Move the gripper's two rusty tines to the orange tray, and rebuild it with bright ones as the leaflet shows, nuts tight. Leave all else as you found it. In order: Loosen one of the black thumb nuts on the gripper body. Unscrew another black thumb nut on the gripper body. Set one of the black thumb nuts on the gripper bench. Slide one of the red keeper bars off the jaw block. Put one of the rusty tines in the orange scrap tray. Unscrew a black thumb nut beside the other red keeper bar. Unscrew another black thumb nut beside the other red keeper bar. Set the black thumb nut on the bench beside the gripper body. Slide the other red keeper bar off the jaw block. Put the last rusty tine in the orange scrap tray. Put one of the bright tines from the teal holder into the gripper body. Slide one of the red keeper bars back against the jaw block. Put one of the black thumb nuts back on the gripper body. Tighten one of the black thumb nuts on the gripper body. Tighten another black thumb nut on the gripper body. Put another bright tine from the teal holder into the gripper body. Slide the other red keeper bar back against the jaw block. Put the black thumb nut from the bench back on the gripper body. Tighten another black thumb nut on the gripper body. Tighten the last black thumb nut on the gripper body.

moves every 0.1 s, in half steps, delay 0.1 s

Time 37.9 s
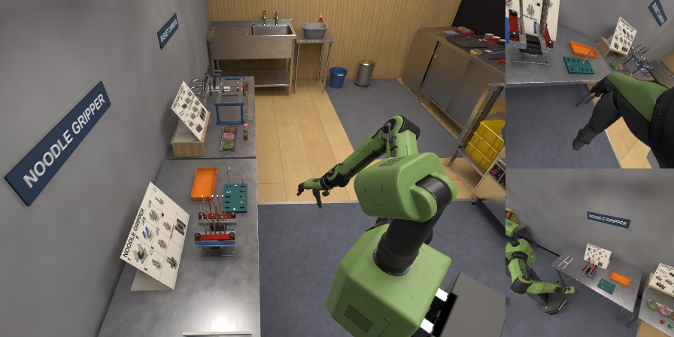C540 R559733472500600500429500570096t515488623i521606624m504606625r487607622e616624442

hold
R498488508505504504500
R495472524509512511500
R496460533512516516500
R496458533514518515500
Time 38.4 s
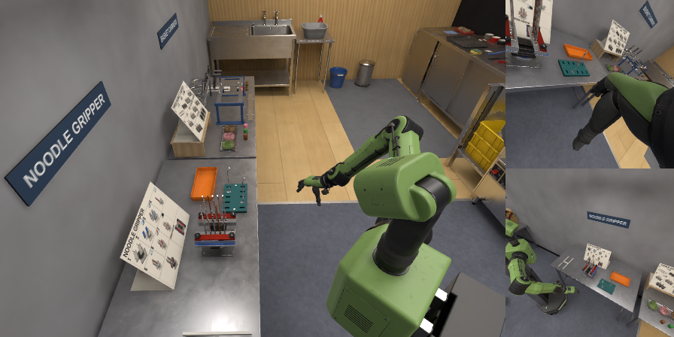C540 R558729476494600505434492574096t515488623i521606624m504606625r487607622e620624440

R497464527512514512500
R497474518508510509500
R499486510
R500494504
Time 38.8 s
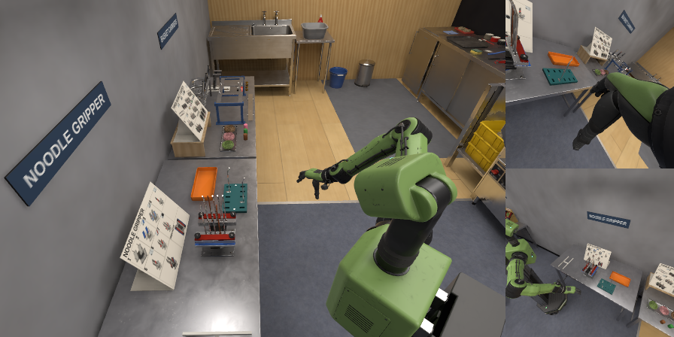C540 R558723480488599512440483578096t515488623i521606624m504606625r487607622e624625439

hold
hold
hold
R499494498
R499482498e500484500
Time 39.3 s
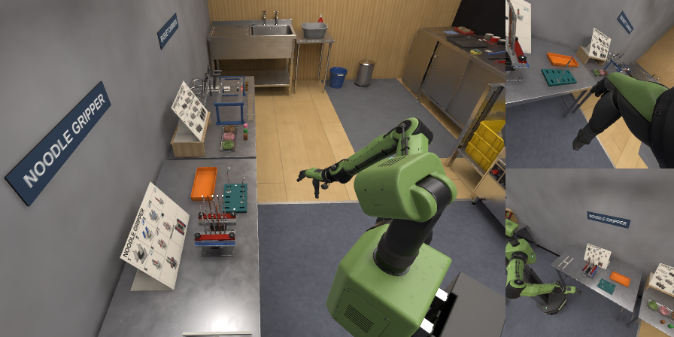C540 R558723480488599512440483578096t515488623i521606624m504606625r487607622e624625439

R500466500e502470499
R502452499e508460498
R502442499e511456496
R501442497500502500500e510456497
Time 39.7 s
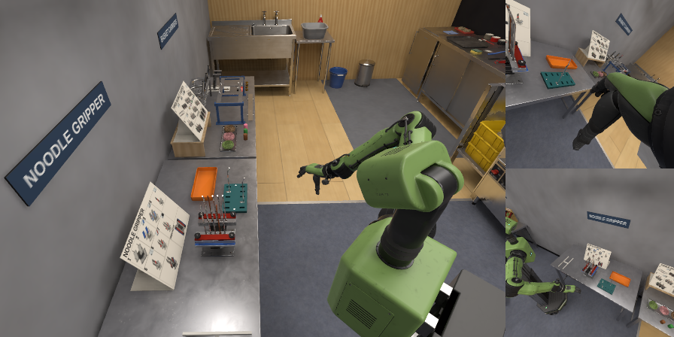C540 R558714481487598513440482578096t515488623i521606624m504606625r487607622e625617438

R501444497e506454499
R502446499e503454498
R502448499e502454499
R502452499e498452501
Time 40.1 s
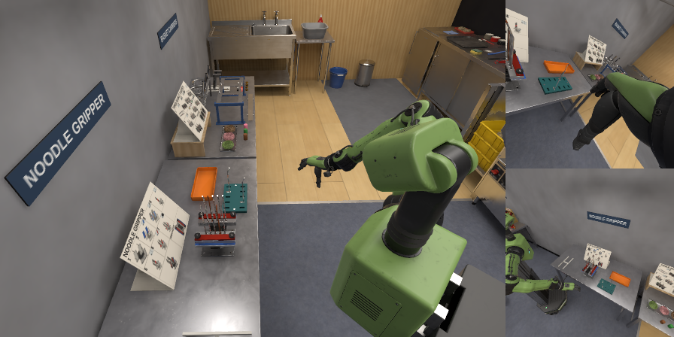C540 R558703481486598514441481578096t515488623i521606624m504606625r487607622e626607438

R501464497e489450504
R502480499e490468503
hold
hold
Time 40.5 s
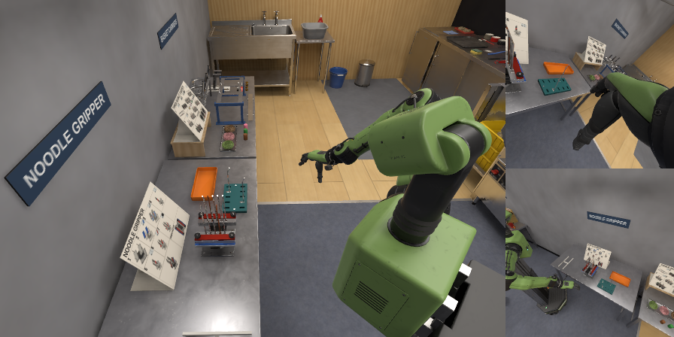C540 R558699480488598512441483579096t515488623i521606624m504606625r487607622e625601439

hold
hold
R499498498
B500500497
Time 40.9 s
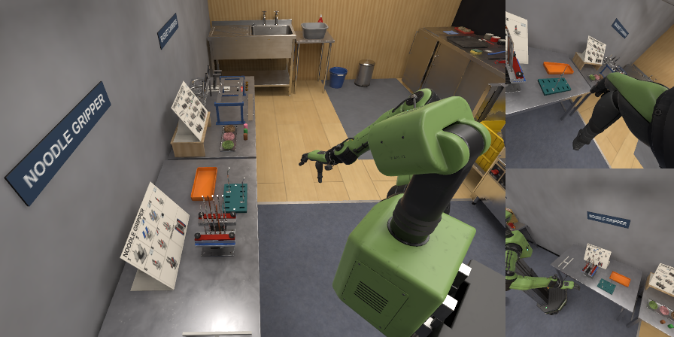C540 R558699480488598512441483579096t515488623i521606624m504606625r487607622e625601439

B500500488
B500500476
B500500465
R504500500 B500500455
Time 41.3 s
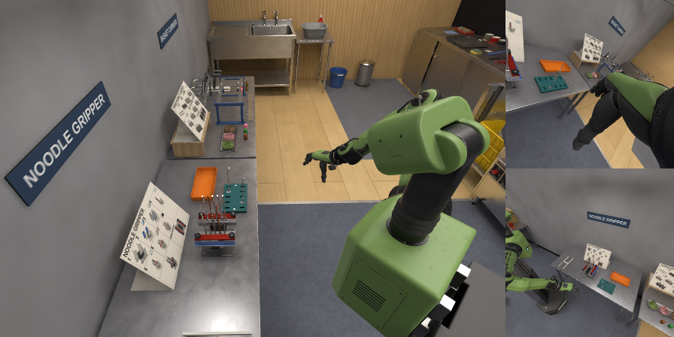C540 R567699481488598513445483582096t515488623i521606624m504606625r487607622e631601436

B500500445
B500500436
R502498499 B499500430
B499500424
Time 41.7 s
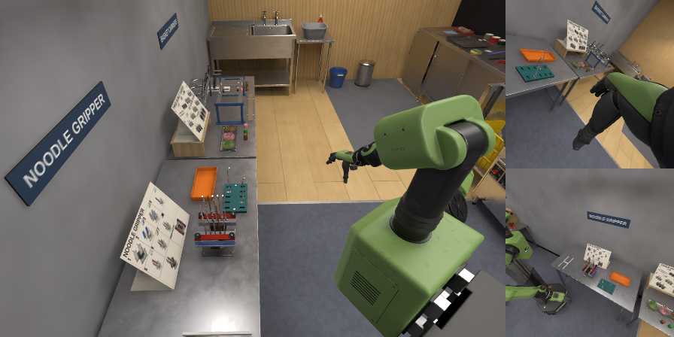C540 R600699480491598515463483591096t515488623i521606624m504606625r487607622e651601424

B500500420
B500500417
R500500500 B500500416
B500500416
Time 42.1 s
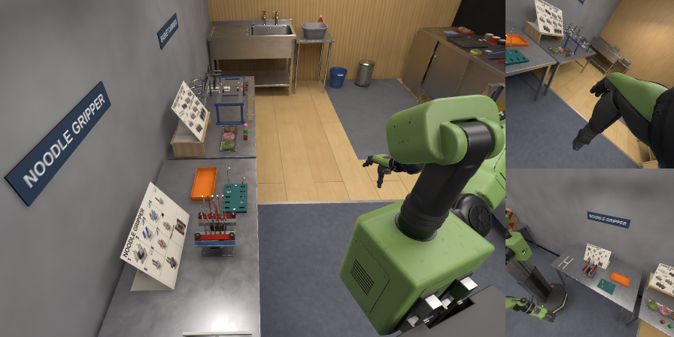C540 R637699469495598517485483597096t515488623i521606624m504606625r487607622e674601403

B500500418
B499500422
B499500427
B500500434
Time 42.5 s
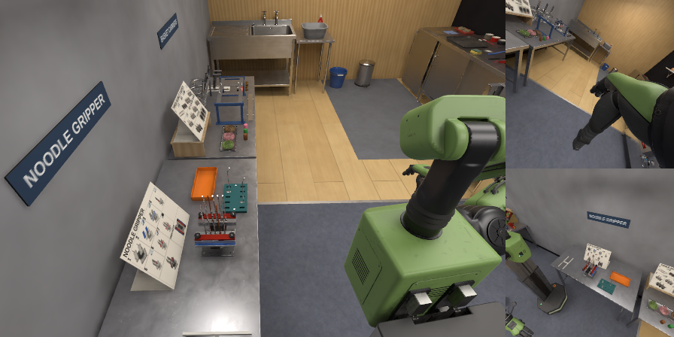C540 R665699454498598518504483598096t515488623i521606624m504606625r487607622e690601379

B500500442
R497498502 B500500451
B500500460
R497498502 B500500471
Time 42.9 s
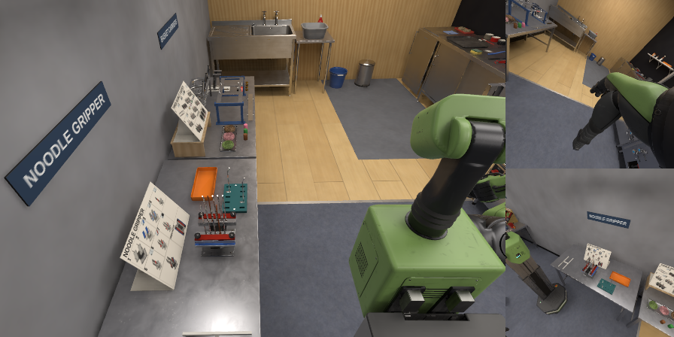C540 R685699439501598518520482596096t515488623i521606624m504606625r487607622e697601362

B500500483
R497500502 B501500494
B510500500
B524500501
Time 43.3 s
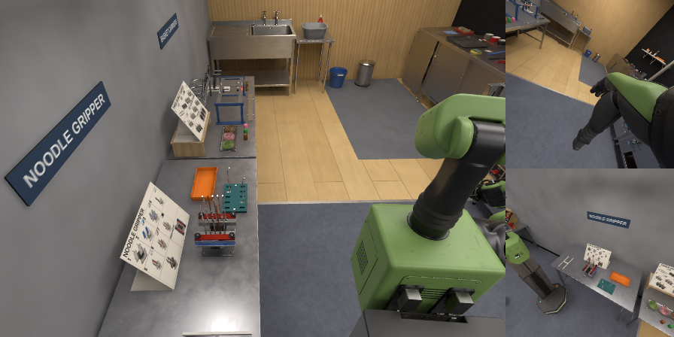C540 R687698438501598518522482596096t515488623i521606624m504606625r487607622e698601360

B539500501
B551500501
B559500501
R500502507 B562500501
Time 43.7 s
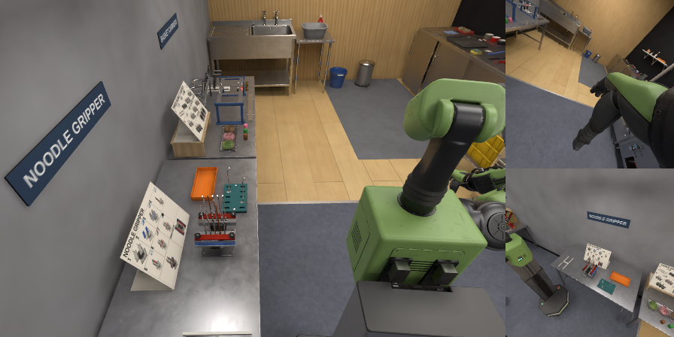C540 R688699457501598518522483596096t515488623i521606624m504606625r487607622e700601379

B560500501
B554500501
B544500501
B531500500
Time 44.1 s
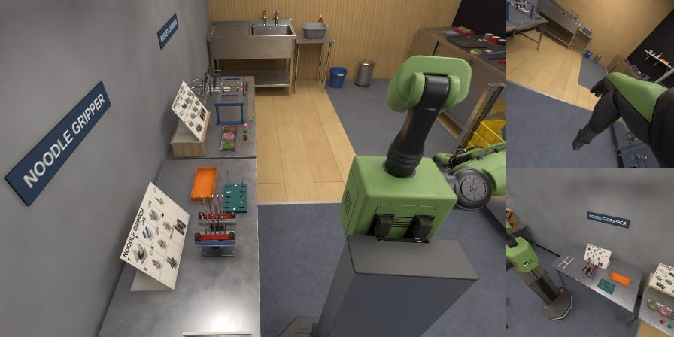C540 R689699480501599517521483596096t515488623i521606624m504606625r487607622e701601402

B516500500
B504500502
B499500506
B499500511
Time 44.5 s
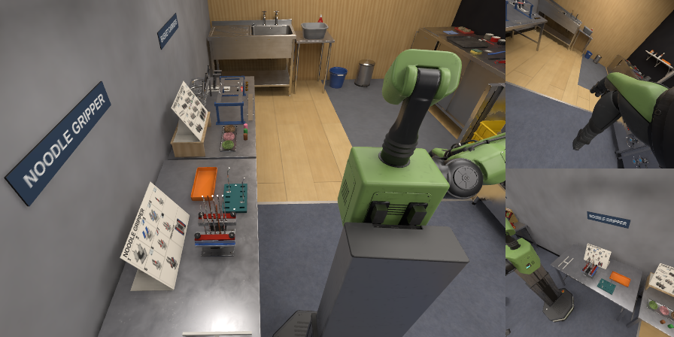C540 R689699484501598517521483596096t515488623i521606624m504606625r487607622e701601407

B500500517
B500500523
B500500529
B500500533
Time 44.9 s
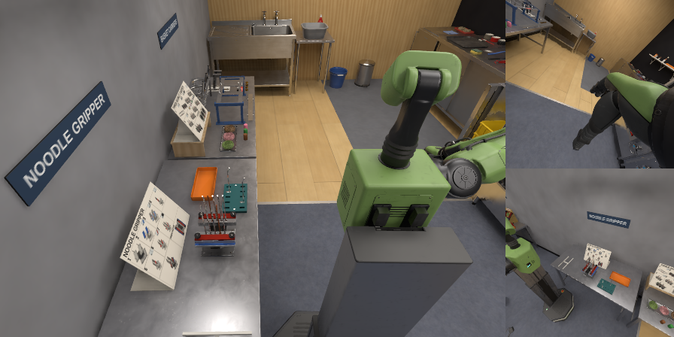C540 R680699492500598517514483598096t515488623i521606624m504606625r487607622e698601414

R498496497 B500500538
B500500543
B500500548
R498500504 B500500552
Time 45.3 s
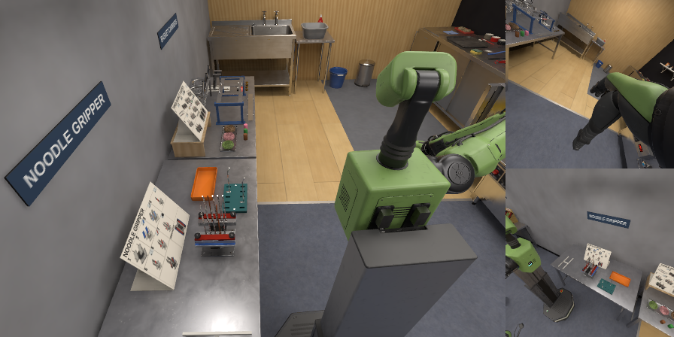C540 R666698502498598518503482598096t515488623i521606624m504606625r487607622e692600428

B500500556
R497500499 B500500561
B500500565
R499498498500498500500 B500500569
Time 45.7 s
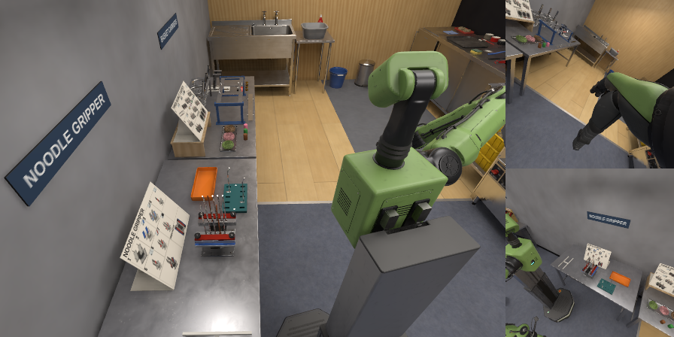C540 R641698515495598517487483598096t515488623i521606624m504606625r487607622e679600446

B500500572
R498500501 B500500576
B500500579
B500500581
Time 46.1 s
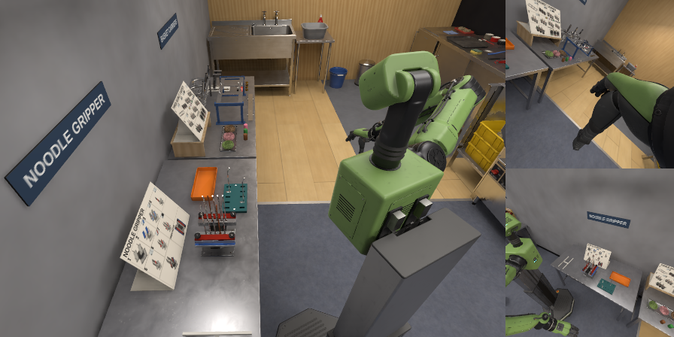C540 R603698526491598515463483591096t515488623i521606624m504606625r487607622e660600466

B500500583
B500500586
B500500588
B500500589
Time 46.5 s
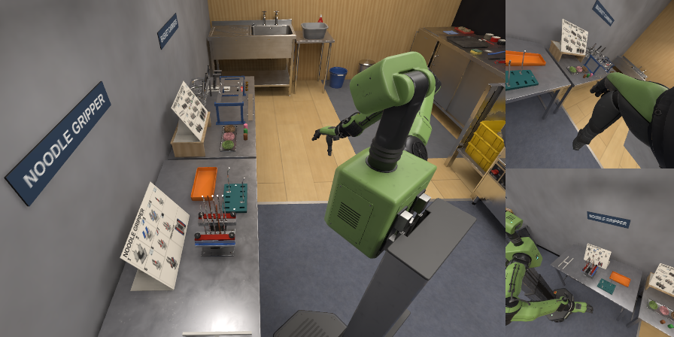C540 R569698527488598513444483581096t515488623i521606624m504606625r487607622e633600482

B500500590
B500500592
R499498498 B500500593
B500500593
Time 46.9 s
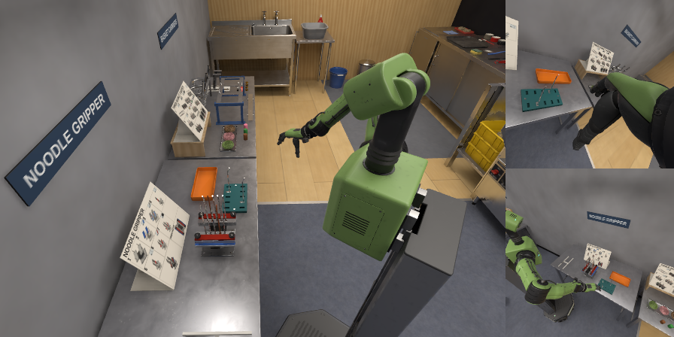C540 R522698517485598509423483562096t515488623i521606624m504606625r487607622e601600492

B500500592
B500500592
B500500591
B500500591
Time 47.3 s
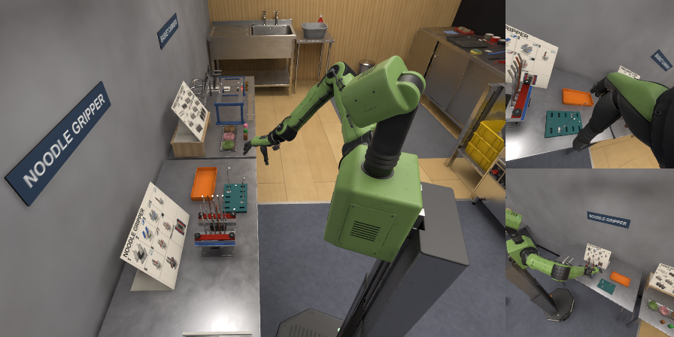C540 R485698498483598505410483540096t515488623i521606624m504606625r487607622e568600494

B500500589
B500500587
B500500585
B500500583
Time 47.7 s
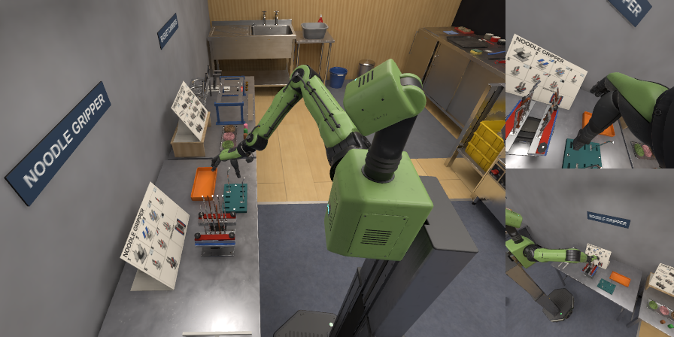C540 R459698474483598501403483519096t515488623i521606624m504606625r487607622e536600487

B500500580
B500500577
B500500574
B500500571
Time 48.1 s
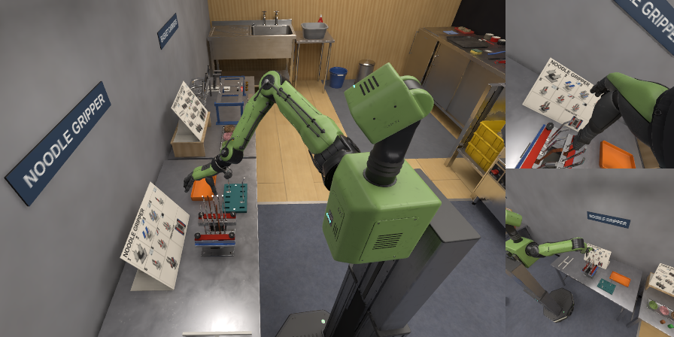C540 R436698441483598497402483495096t515488623i521606624m504606625r487607622e510600475

B500500567
B500500563
B500500559
R501500502 B500500554
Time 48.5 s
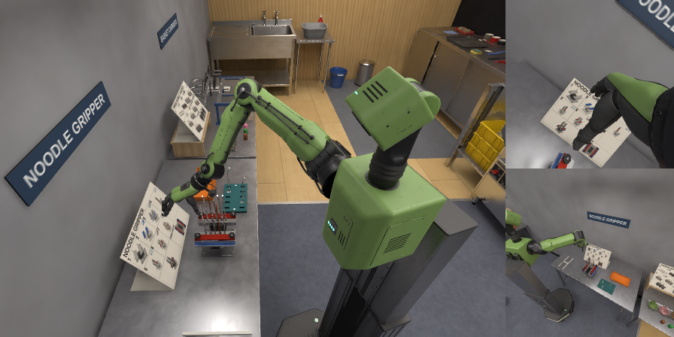C540 R426698417484598494404483479096t515488623i521606624m504606625r487607622e492600460

B500500550
B500500545
B500500541
B500500535
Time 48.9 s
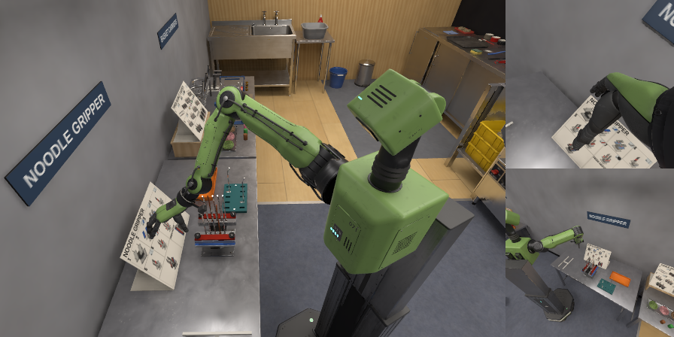C540 R420698397485598492407483467096t515488623i521606624m504606625r487607622e480600448

B500500531
R501500502 B500500525
B500500520
B500500514
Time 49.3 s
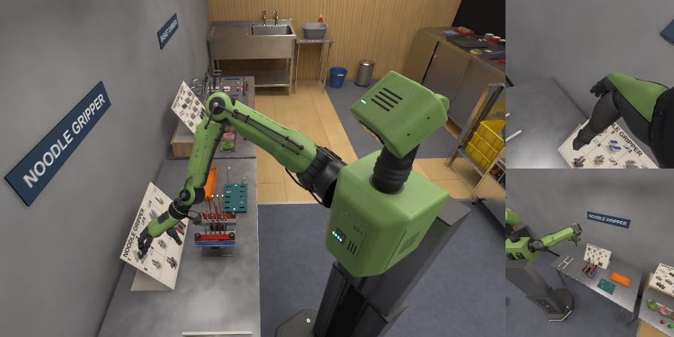C540 R418698385485598491410483460096t515488623i521606624m504606625r487607622e474601441

R501500502 B500500509
hold
hold
hold
